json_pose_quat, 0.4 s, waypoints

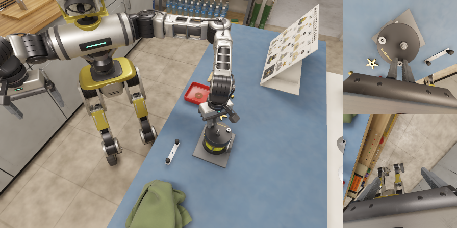R 344 -211 309, 0 0 -100, 0 -100 0, 110. L 484 328 121, 0 0 -100, -2 -100 0, 13. Base. Camera 862 25 793, -57 21 -79, 36 93 -2
{"right": {"position": [0.344, -0.211, 0.309], "rotation": [0.000, -1.000, 0.000, 0.000], "gripper": 0.110}, "left": {"position": [0.484, 0.328, 0.121], "rotation": [0.001, -1.000, 0.012, 0.000], "gripper": 0.013}, "base": [0.000, 0.000, 0.000]}

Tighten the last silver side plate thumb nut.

{"left": {"position": [0.483, 0.329, 0.120], "rotation": [0.001, -0.910, 0.415, -0.001], "gripper": 0.000}}
